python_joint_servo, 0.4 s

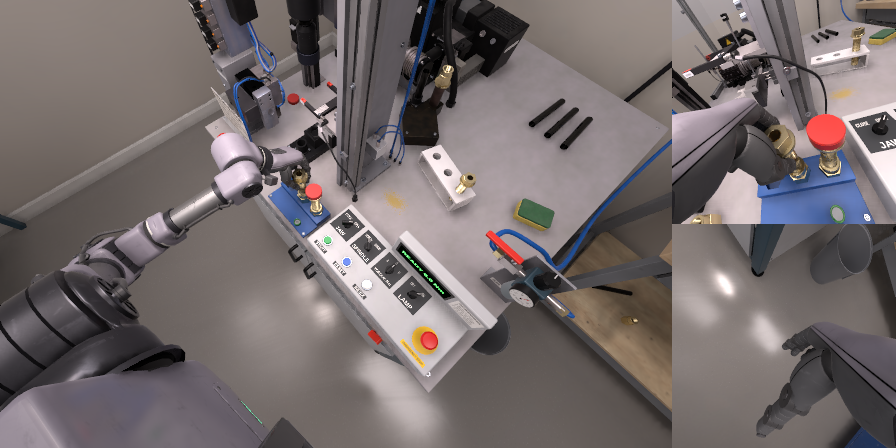R joints -29 11 63 0 -40 0, 7 -414 589, -67 -19 -71, 73 -5 -68, 96, tips 15 -12 123, 26 106 124, 5 106 125, -16 106 122, -40 102 103. L joints -12 42 121 39 -61 28, 443 360 970, 2 -27 -96, -100 -4 -1, 15, tips 14 -31 124, 22 -61 126, 5 -61 125, -12 -43 56, -28 -40 51. Torso joints 547. Base. Head 40 68. Camera 203 36 1635, 29 24 -93, 64 -77 0
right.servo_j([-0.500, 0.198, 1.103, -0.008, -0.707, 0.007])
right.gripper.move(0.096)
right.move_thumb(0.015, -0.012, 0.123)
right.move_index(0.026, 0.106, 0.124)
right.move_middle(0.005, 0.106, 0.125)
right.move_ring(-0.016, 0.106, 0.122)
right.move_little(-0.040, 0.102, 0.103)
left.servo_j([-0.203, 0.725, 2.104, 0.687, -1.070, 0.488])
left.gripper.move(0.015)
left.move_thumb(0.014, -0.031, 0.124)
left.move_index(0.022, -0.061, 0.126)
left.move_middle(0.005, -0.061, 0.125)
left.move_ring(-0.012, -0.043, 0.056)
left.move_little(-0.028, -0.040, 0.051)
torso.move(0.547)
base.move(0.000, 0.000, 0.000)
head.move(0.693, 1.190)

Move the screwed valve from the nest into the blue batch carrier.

right.servo_j([-0.499, 0.198, 1.102, -0.008, -0.707, 0.006])
right.move_index(0.026, 0.105, 0.124)
left.servo_j([-0.195, 0.695, 2.083, 0.676, -1.072, 0.460])
left.gripper.move(0.001)
left.move_thumb(0.022, -0.067, 0.107)
left.move_index(0.020, -0.039, 0.117)
left.move_middle(0.005, -0.043, 0.115)
left.move_ring(-0.012, -0.042, 0.056)
left.move_little(-0.028, -0.041, 0.051)
head.move(0.690, 1.189)
